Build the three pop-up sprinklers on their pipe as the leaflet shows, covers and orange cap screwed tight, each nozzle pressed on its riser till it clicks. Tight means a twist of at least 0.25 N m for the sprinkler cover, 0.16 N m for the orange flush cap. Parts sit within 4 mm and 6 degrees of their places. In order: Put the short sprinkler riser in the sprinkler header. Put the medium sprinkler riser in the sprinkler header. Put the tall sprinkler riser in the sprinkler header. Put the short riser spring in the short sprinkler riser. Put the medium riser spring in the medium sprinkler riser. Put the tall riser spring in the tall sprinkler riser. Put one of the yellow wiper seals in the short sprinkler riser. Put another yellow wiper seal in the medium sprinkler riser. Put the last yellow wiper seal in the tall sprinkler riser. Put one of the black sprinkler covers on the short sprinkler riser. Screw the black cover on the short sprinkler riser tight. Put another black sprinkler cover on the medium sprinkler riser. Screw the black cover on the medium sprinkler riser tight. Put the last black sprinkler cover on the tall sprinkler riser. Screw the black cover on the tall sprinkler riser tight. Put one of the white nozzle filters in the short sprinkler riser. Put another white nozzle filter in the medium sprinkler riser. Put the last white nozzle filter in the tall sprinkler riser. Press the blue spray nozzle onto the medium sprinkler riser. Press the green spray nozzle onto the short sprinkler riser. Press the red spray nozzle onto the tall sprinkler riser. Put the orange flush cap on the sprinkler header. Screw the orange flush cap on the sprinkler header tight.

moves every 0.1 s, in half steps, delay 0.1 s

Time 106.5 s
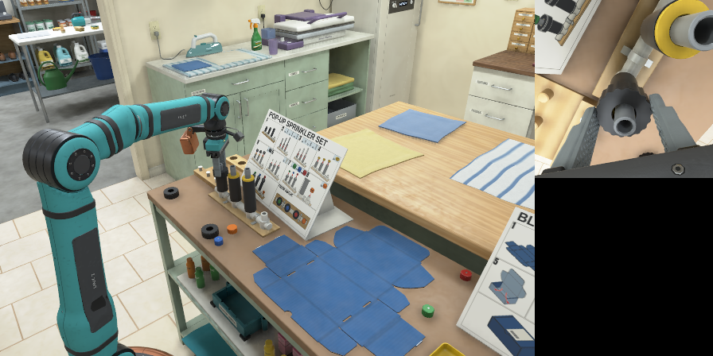C530 R455670568500600500481500402053

R500498498500630500500
R500498498500630500500
R500498498500628500500
R500498498500628500500
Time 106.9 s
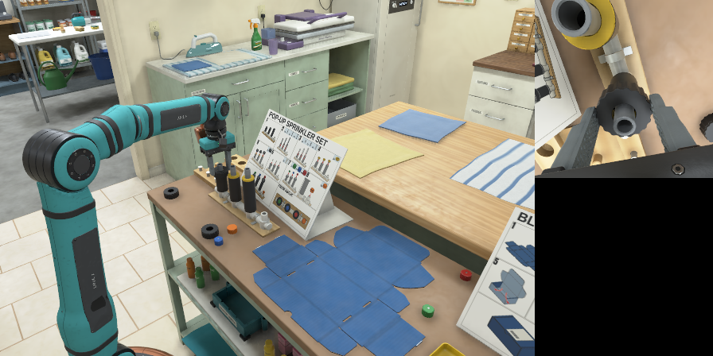C530 R455670568500600500411500455053

R500498498500630500500
R500498498500630500500
R500498498500630500500
R500498498500630500500
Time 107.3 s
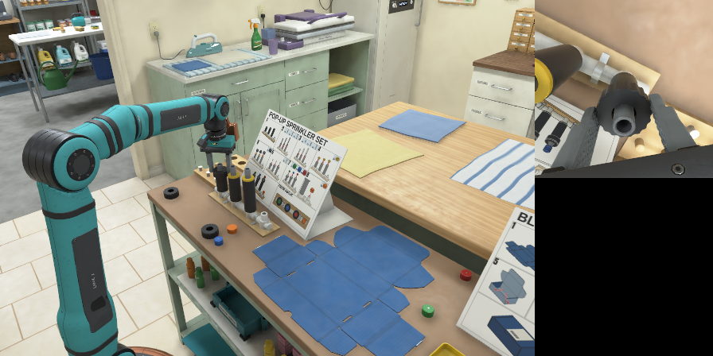C530 R455670568500600500405500532053

R500498498500630500500
R500498498500630500500
R500498498500630500500
R500498498500630500500
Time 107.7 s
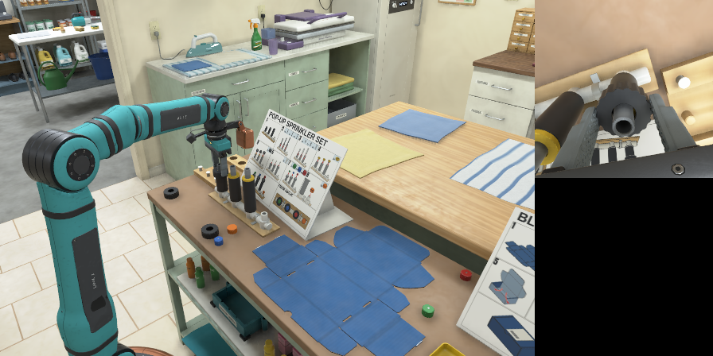C530 R455670568500600500458500591053

R500498498500630500500
R500498498500630500500
R500498498500630500500
R500498498500628500500
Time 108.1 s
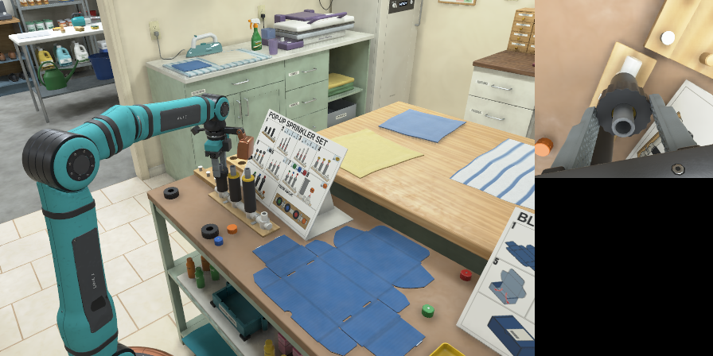C530 R455670568500600500536500593053

R500498498500628500500
R500498498500628500500
R500498498500602500500
R500498498500560500500
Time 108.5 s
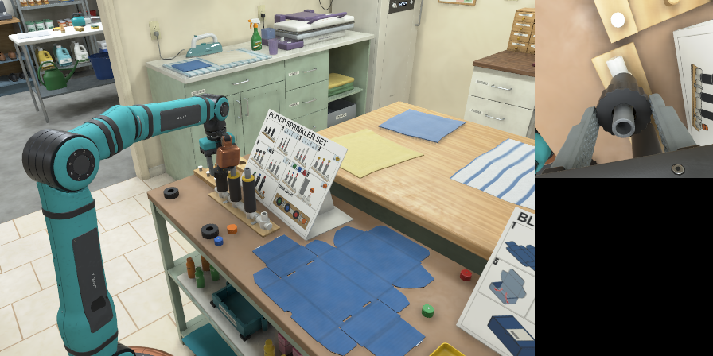C530 R455670568500600500592500539053

hold
hold
hold
R500498498500500500510
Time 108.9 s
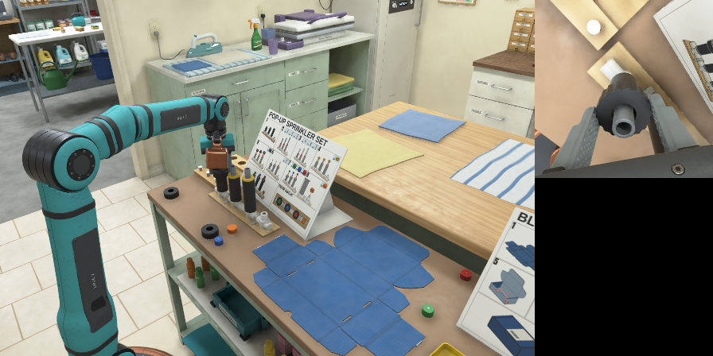C530 R455670568500600500599500514053

R500498498500500500509
hold
hold
R500498498500490500500
R500498498500450500500
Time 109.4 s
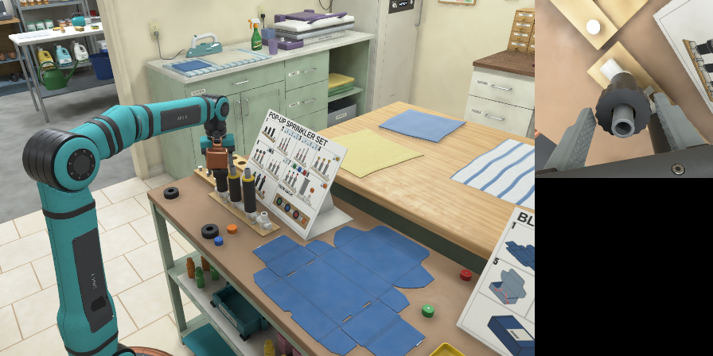C530 R455670568500600500599500514062

R500498498500408500500
R498498498500380500500
R498498498500372500500
R498498498500370500500
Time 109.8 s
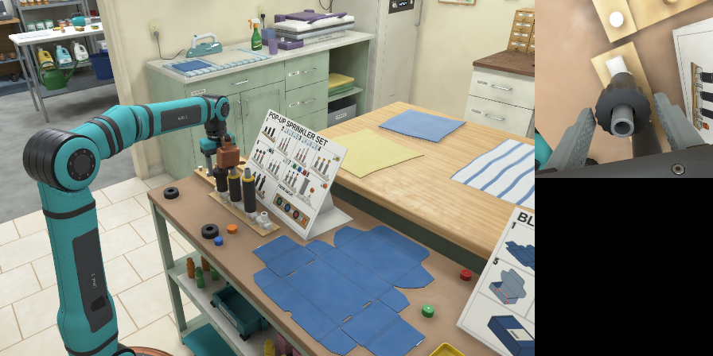C530 R455670568500600500583500555062

R500496498500370500500
R500496498502370500500
R500498498502370500500
R498498498502370500500
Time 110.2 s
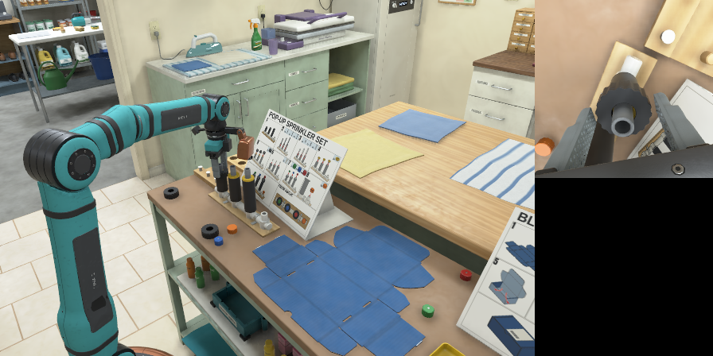C530 R455670568500600500518501598062

R498498498500370500500
R498498498500370500500
R500498498502370500500
R500498498502372500500
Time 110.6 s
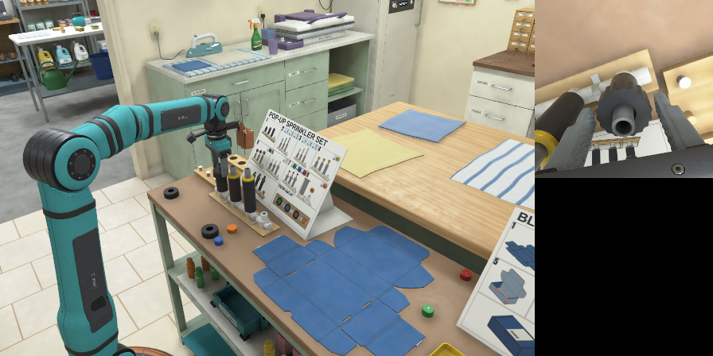C530 R455670568500600499441500581062

R500496498502372500500
R500498498500370500500
R500498498500370500500
R500498498500370500500
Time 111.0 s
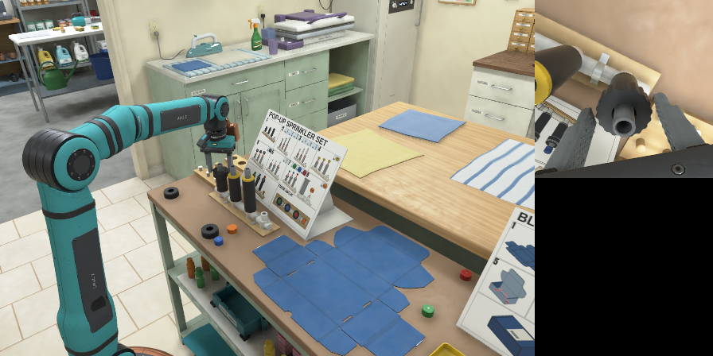C530 R455670568500600500401500514062

R500496498500372500500
R500496498500370500500
R498498500500370500500
R498498500500370500500
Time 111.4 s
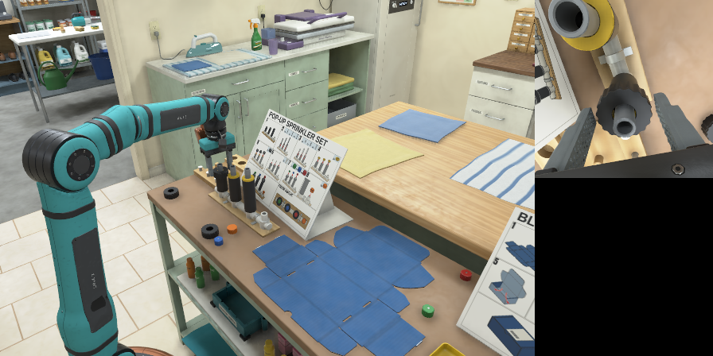C530 R455670568500600500421500438062

R498498498500370500500
R500498498500370500500
R500498498500382500500
R500498498498420500500
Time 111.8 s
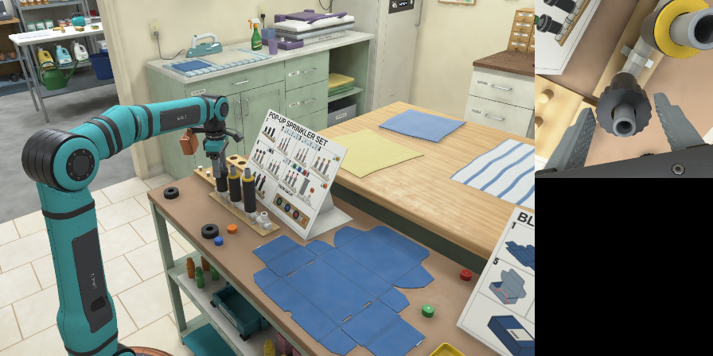C530 R455670568500600500490501400062

hold
hold
R500498500500500500500
hold
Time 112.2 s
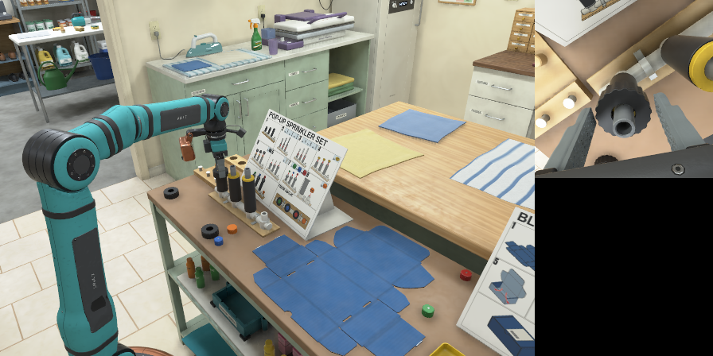C530 R455670568500600500526500403062

hold
R498498498500500500478
hold
hold
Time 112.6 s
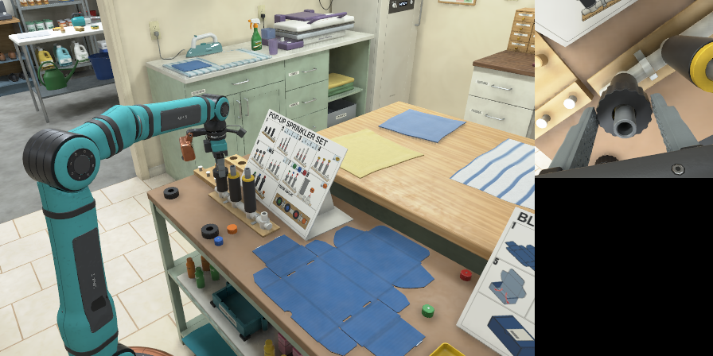C530 R455670568500600500526500403053

hold
R498498498500510500500
R498498498500550500500
R498498498500592500500
R498498498500620500500
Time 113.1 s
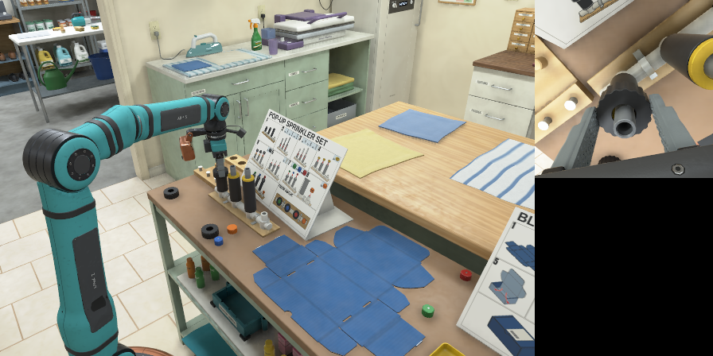C530 R455670568500600500517500401053

R498498498500628500500
R498498498500630500500
R498498498500630500500
R498498498500630500500
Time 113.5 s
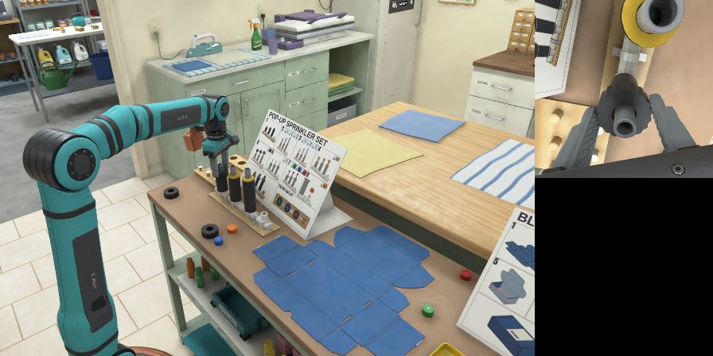C530 R455670568500600500444500417053

R500498500500630500500
R500498500500630500500
R500498500500630500500
R500498500500630500500
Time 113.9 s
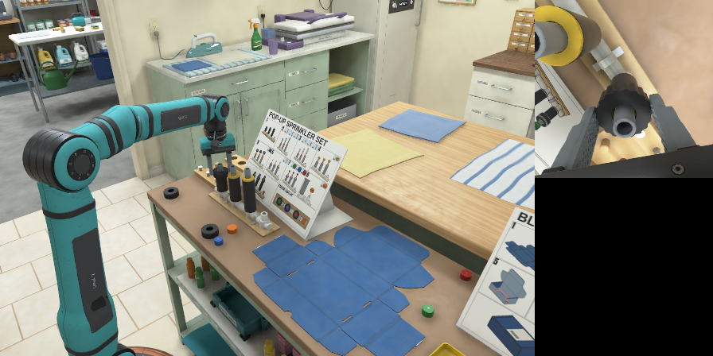C530 R455671568500600500402500483053

R500498500500630500500
R500498500500630500500
R500498500500630500500
R500498500500630500500
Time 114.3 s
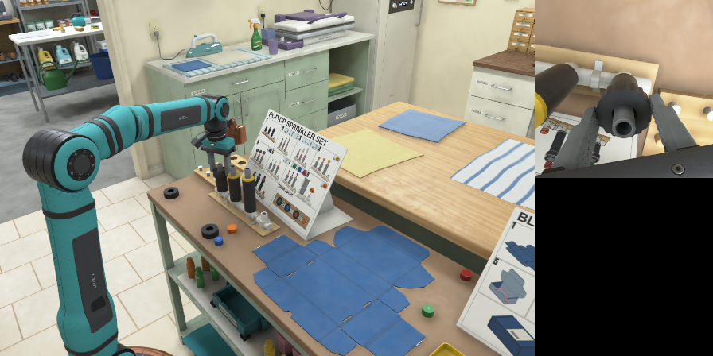C530 R455671568500600500419500559053

R500498500500630500500
R500498498500630500500
R500498498500630500500
R500498498500630500500
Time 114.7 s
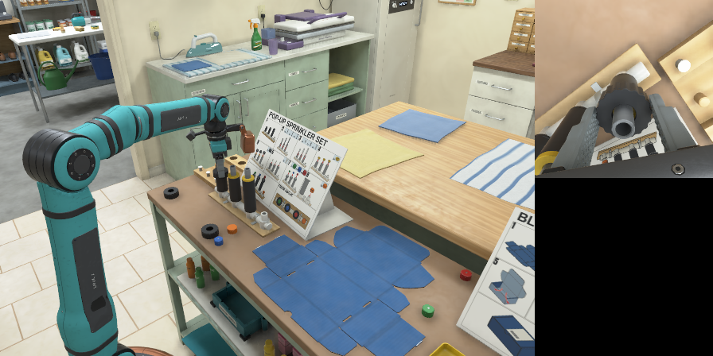C530 R455671568500600500487500599053

R502498498500630500500
R502498498500630500500
R502498498500630500500
R500498498500628500500
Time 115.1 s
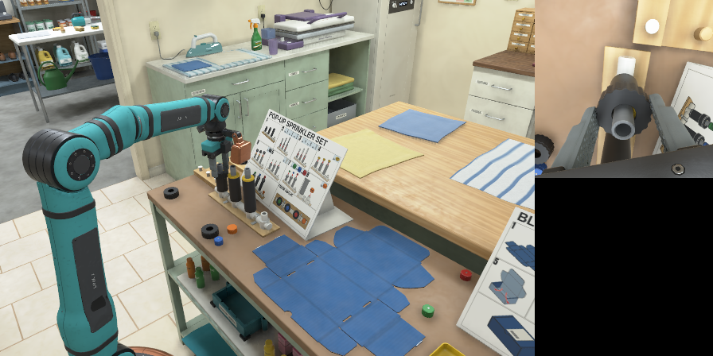C530 R455671568500600500562500578053

R500498498500618500500
R500498498500580500500
R500498498500540500500
hold
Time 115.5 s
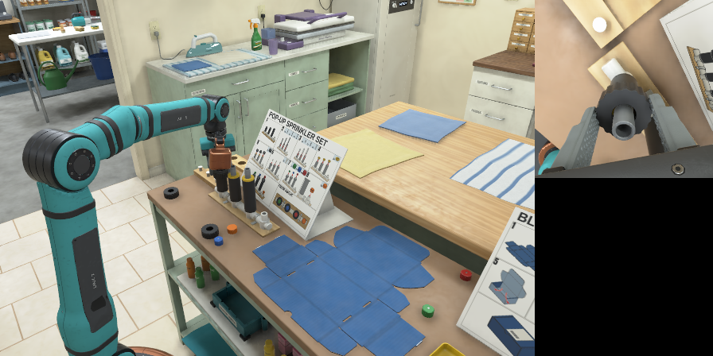C530 R455671568500600500598500518053

hold
hold
R500498496500500500510
hold
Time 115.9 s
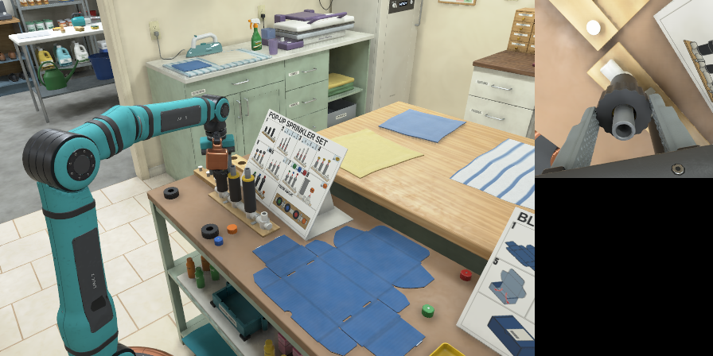C530 R455671568500600500599500514053

hold
hold
R500496500500488500500
R500496500500450500500
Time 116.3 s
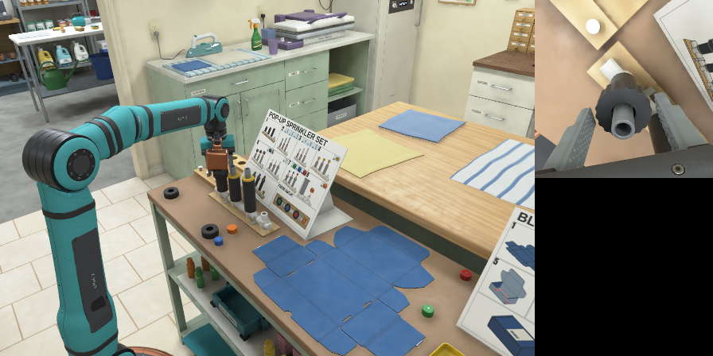C530 R455671568500600500599500513063

R500498500500408500500
R498498498500380500500
R498498498500372500500
R498498498500370498500
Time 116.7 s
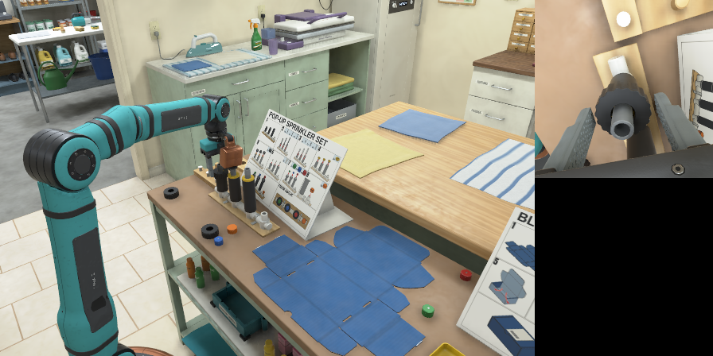C530 R455671568499600500583500555063

R500498498502370498500
R500498498502370500500
R500496498500370500500
R500498498500370500500
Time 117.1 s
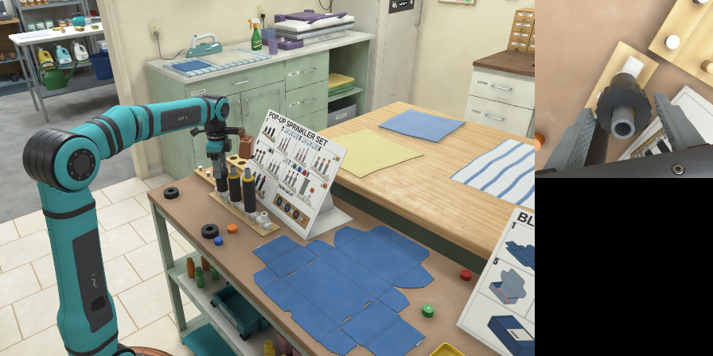C530 R455671568500600500508500600063

R498498498500370500500
R498498498502370500500
R498498498502370500500
R500498498502372500500
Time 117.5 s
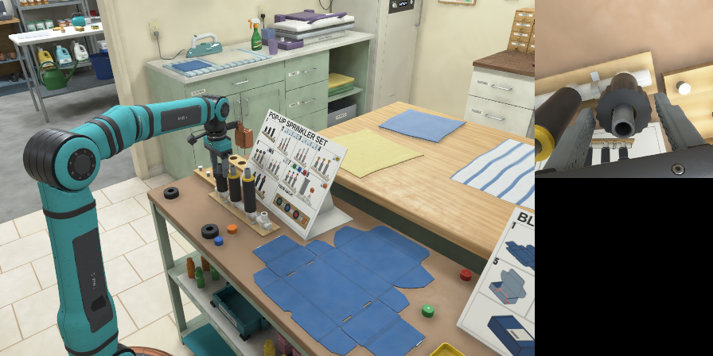C530 R455671568500600500433500574063

R500498498500372500500
R500496498500372500500
R500496498500370500500
R500498498500370500500
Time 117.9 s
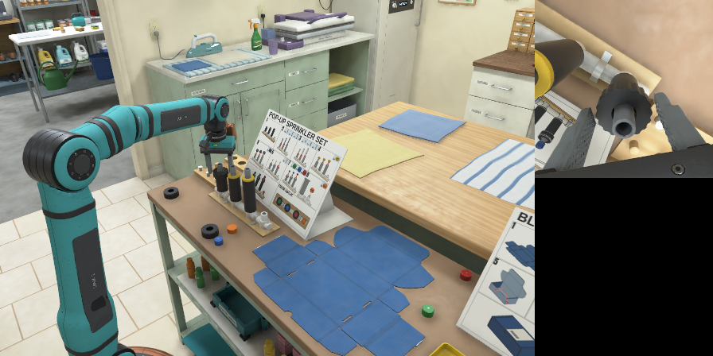C530 R455671568500600500400500504063

R500498498500370500500
R500498498500370500500
R500498498500370500500
R500498498500370502500
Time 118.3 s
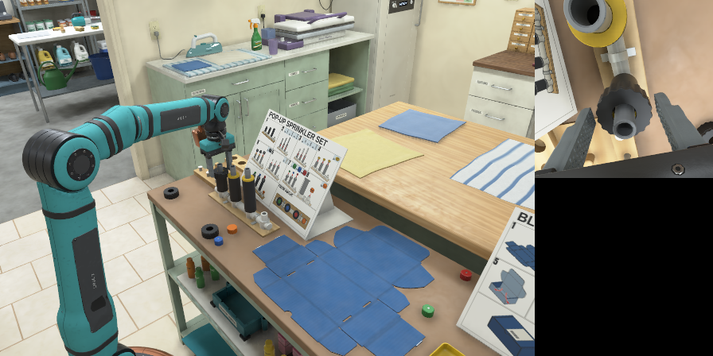C530 R455671568500600500428500431063

R498498498500370500500
R498496500500372500500
R498496498500382500500
R500498498498420500500
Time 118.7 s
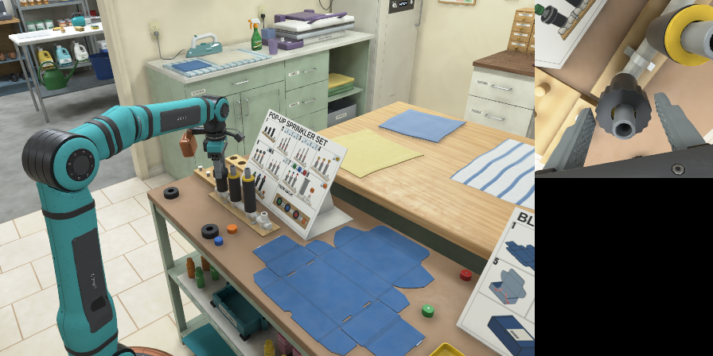C530 R455671568500600501500501400063

R500498498
R500498500500490500500
hold
hold
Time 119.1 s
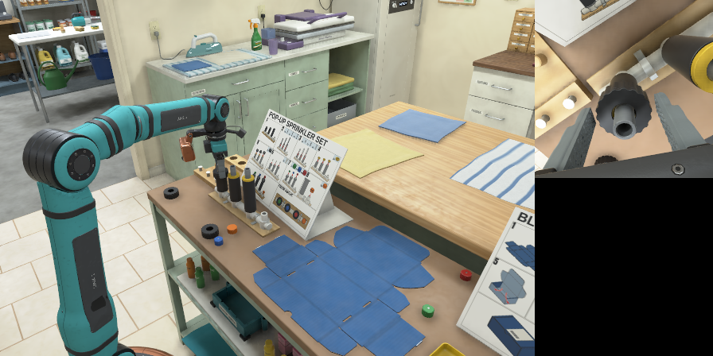C530 R455671568500600500526500403063

hold
R498498498500502500477
hold
hold
hold
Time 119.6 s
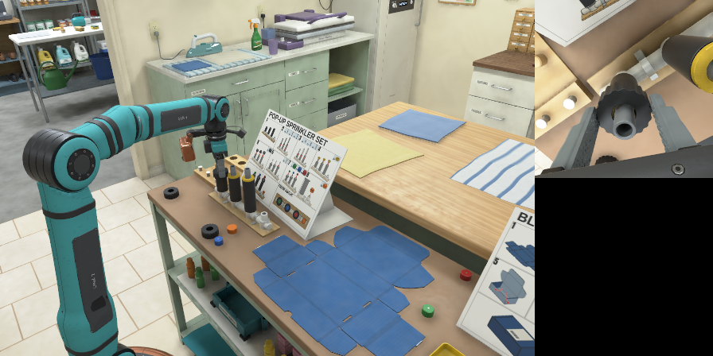C530 R455671568500600500525500403053

R500498498500510500500
R500498498500546500500
R500498498500586500500
R500498498500614500500
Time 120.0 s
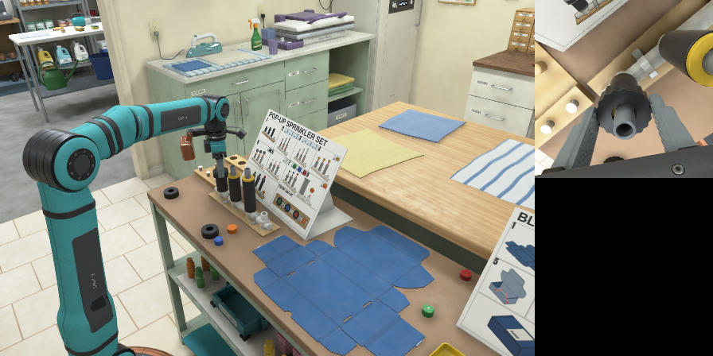C530 R455671568500600500510500401053

R498498498500622500500
R498498498500624500500
R498498498500624500500
R500498498500624500500
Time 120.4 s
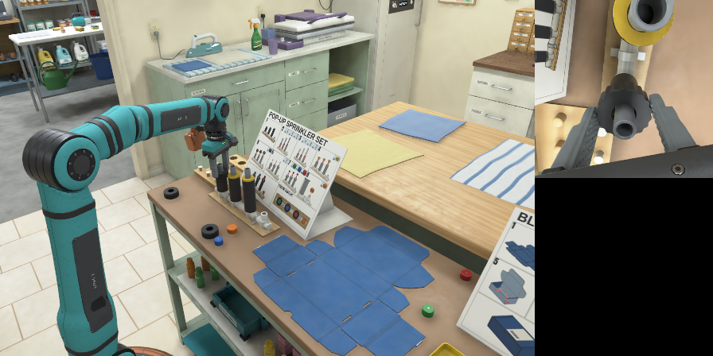C530 R455671568500600500440500420053

R500498498500624500500
R500498498500624500500
R500498500500624500500
R500498500500624500500
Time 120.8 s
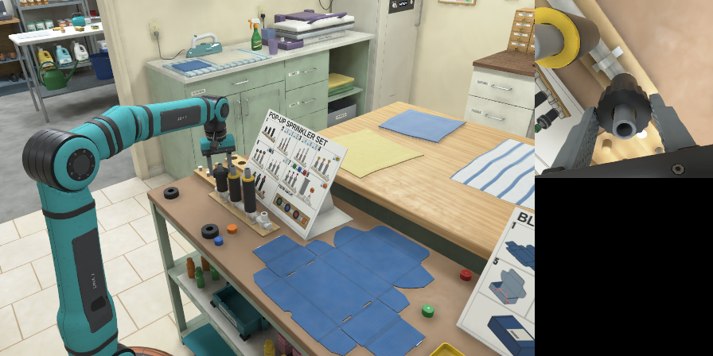C530 R455671568500600500401500485053

R500498500500624500500
R500498500500624500500
R500498500500624500500
R500498500500624500500
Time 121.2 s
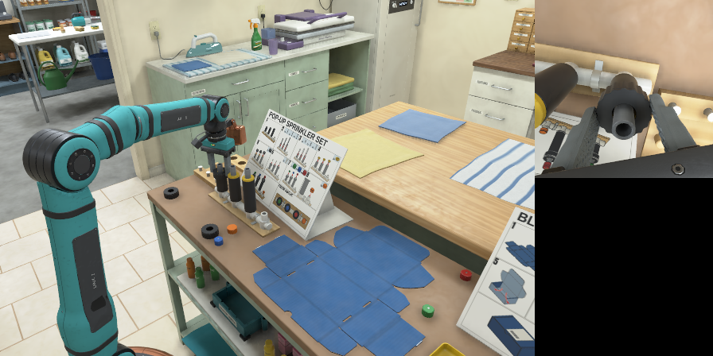C530 R455671568500600500418500558053

R500498500502624500500
R500498498502624500500
R500498498500624500500
R500498498500624500500
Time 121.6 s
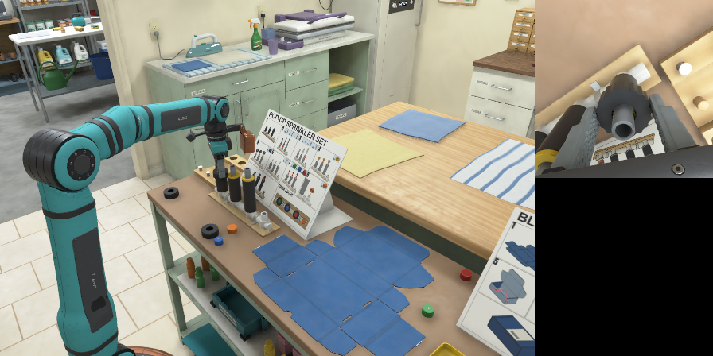C530 R455671568500600500482500598053

R500498498500624500500
R500498498500624500500
R500498498500618500500
R500498498500596500500
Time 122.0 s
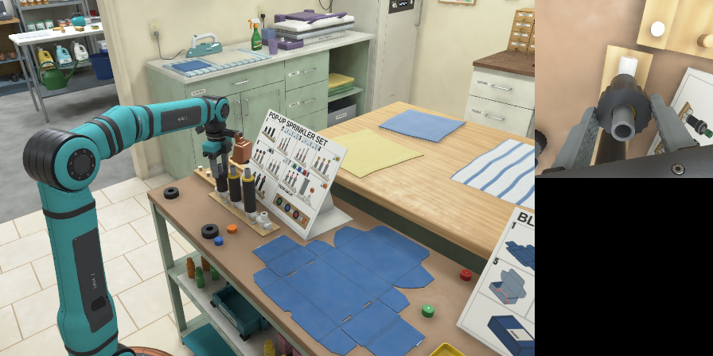C530 R455671568500600500555500583053

R500498498500570500500
R500498498500554500500
R500498498500544500500
R500498498500530500500
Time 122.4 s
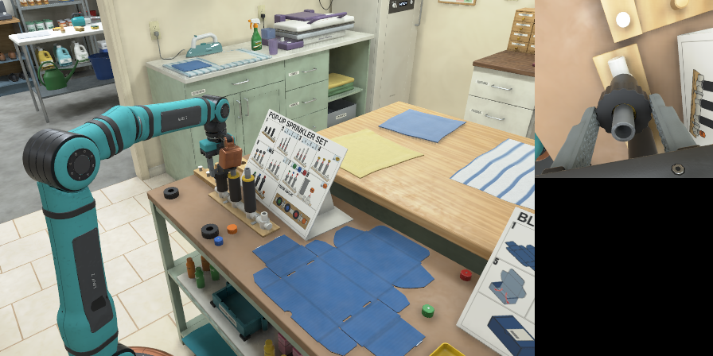C530 R455671568500600500586500551053

hold
hold
hold
R500498498500504500517
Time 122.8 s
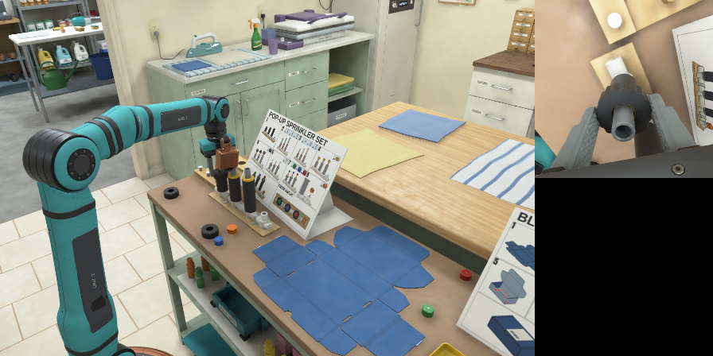C530 R455671568500600500590500544053

hold
hold
hold
R500494498
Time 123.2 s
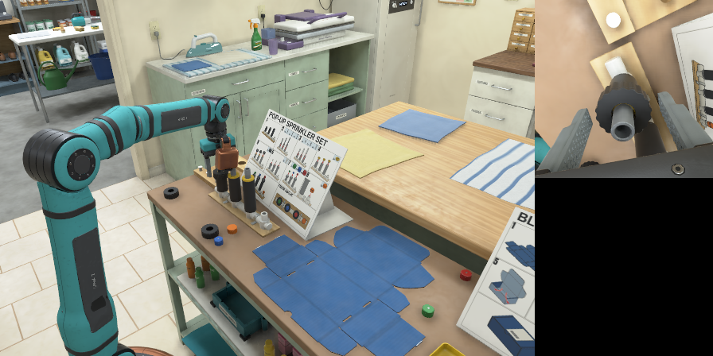C530 R455671568500600500590500543070

R500480498
R500460498
R498438498500496500500
R490426499500488500500
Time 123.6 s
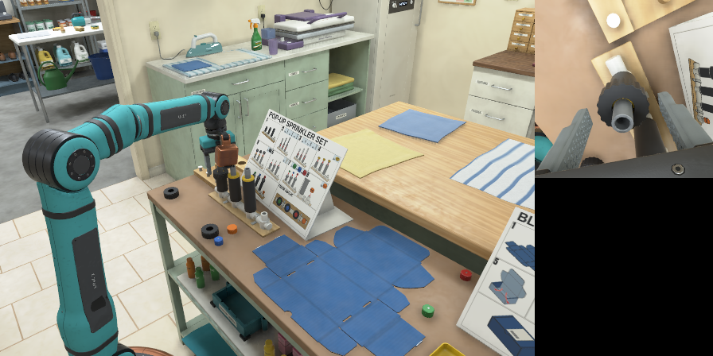C530 R455667568500600500591500542070

R458428506500466500500
R423442511500440500500
R395472515500418500500
R389498517500406500500
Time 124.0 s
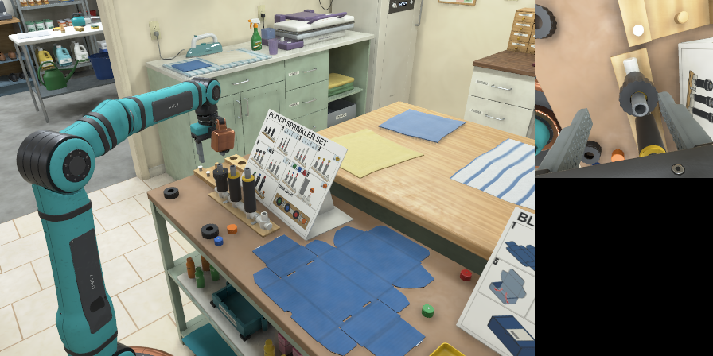C530 R447656569500600500578500563070

R393522517500402500500
R399532517500400500500
R405538514502402500500
R407546512502402502500
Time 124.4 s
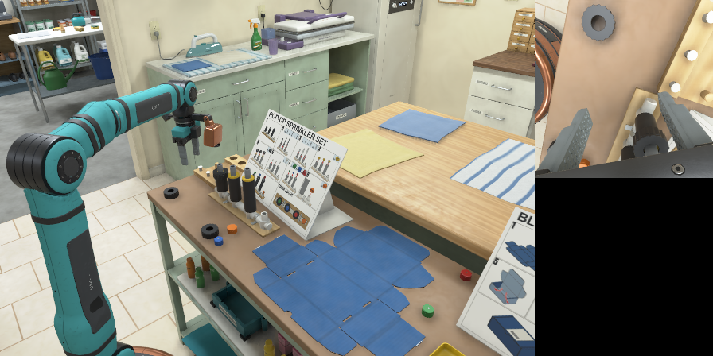C530 R428660572500600499528500596070

R411556512502402502500
R417568511500404502500
R431580510500412500500
R447584509500426500500
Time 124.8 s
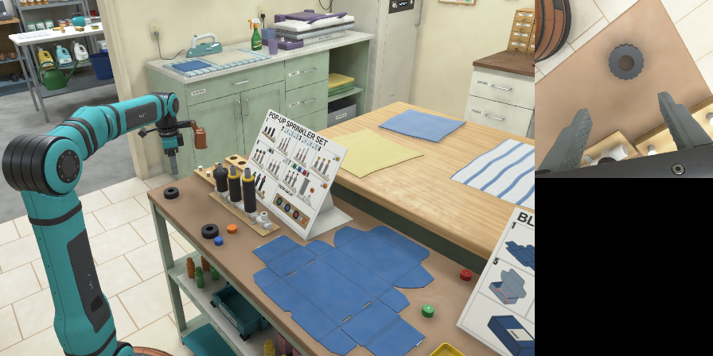C530 R412670575500600500468500595070

R466574503500448502500
R484554499502468502500
R496528498502486502500
hold
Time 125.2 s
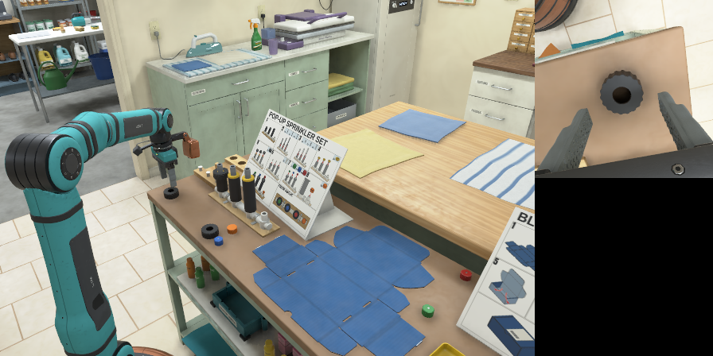C530 R407683576500600500440500580070

hold
hold
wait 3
R502496496
hold
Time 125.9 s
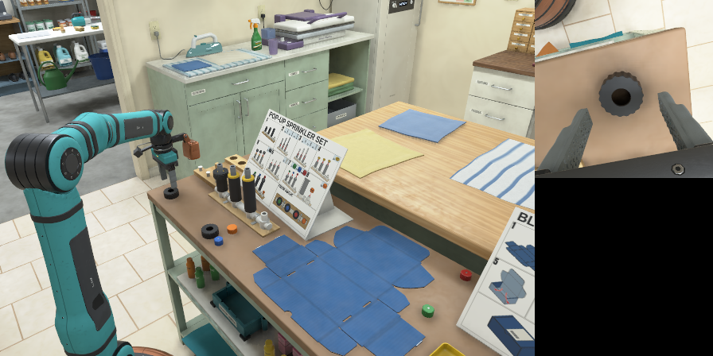C530 R407684576500600500440500580070

hold
R500498498
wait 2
R500508498
R502522496
R502534496
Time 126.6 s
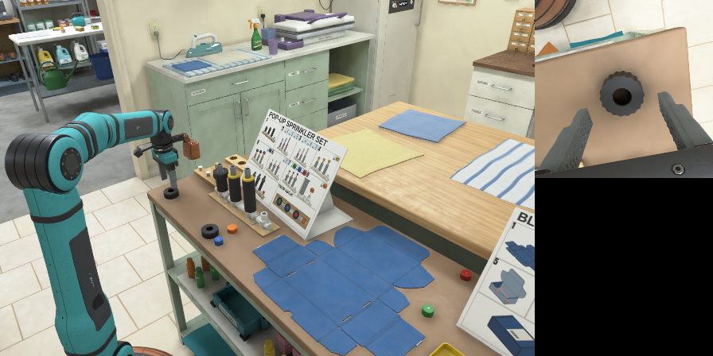C530 R407684576500600500440500580070

R502538496
R500534496
R500530496
R500520498
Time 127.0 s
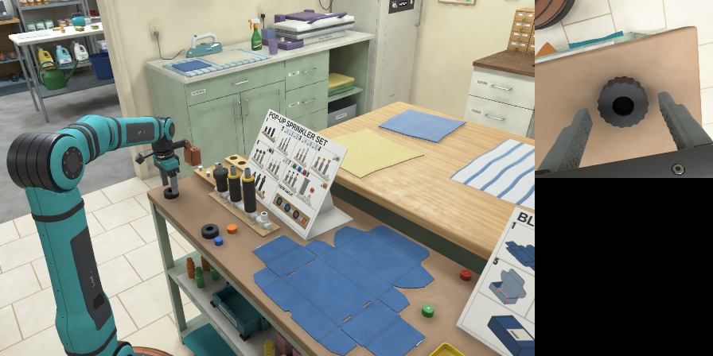C530 R407690575500600500440500580070

hold
hold
hold
R500498498500500500471
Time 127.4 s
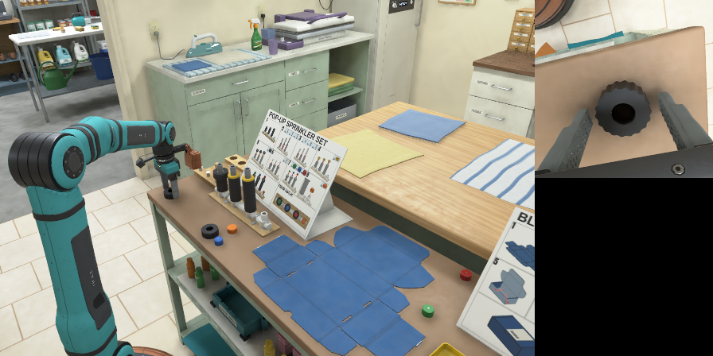C530 R407693575500600500440500580070

hold
hold
hold
R502494498500498500500
R502478498500496500500
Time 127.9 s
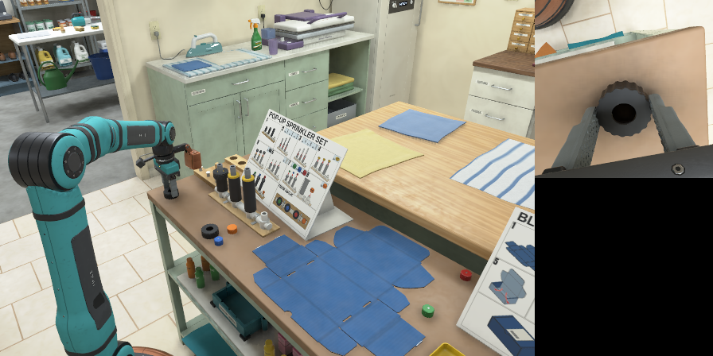C530 R407693575500600500440500580052

R502454498500490500500
R504426496500472500500
R509404493500452500500
R519392490500430500500
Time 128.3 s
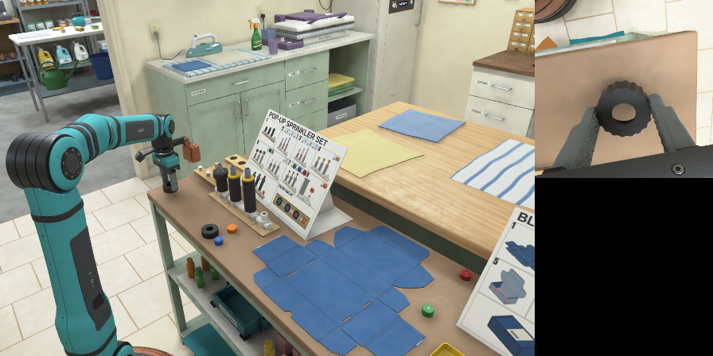C530 R407685575500600500432500573052

R529388486500418500500
R539394483500410500500
R546404478500408500500
R554416475500406500500
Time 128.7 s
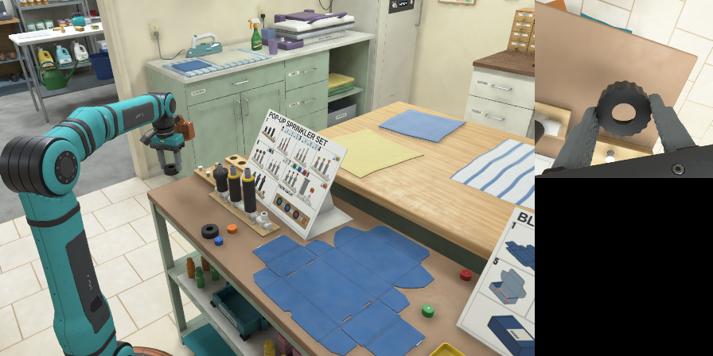C530 R413666573500600500405500531052

R560424473500404500500
R566434472500404500500
R570442470500404500500
R574450468500406500500
